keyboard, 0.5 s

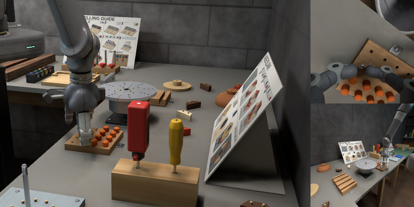R -196 445 955, -1 100 4, -30 -4 95, 14, tips 0 -21 157, 30 122 160, 0 16 160, -30 122 160. Camera 478, 1 33 95, 100 -3 0

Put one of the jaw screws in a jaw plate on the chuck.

> a1 f3 x1 thumb 0 2 0 middle 0 1 0
